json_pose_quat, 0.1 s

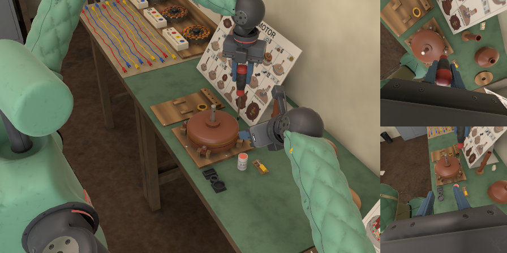R 576 -97 244, 2 77 -64, 100 -2 0, 46. L 675 110 249, 1 2 -100, 69 -73 -1, 29. Camera 59 -757 963, 35 68 -65, 89 -46 -1
{"right": {"position": [0.576, -0.097, 0.244], "rotation": [0.297, -0.648, -0.633, -0.302], "gripper": 0.046}, "left": {"position": [0.675, 0.110, 0.249], "rotation": [0.009, -0.929, -0.369, -0.010], "gripper": 0.029}}

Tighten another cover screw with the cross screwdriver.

{"left": {"position": [0.676, 0.099, 0.243], "rotation": [0.012, -0.817, -0.576, -0.008], "gripper": 0.000}}
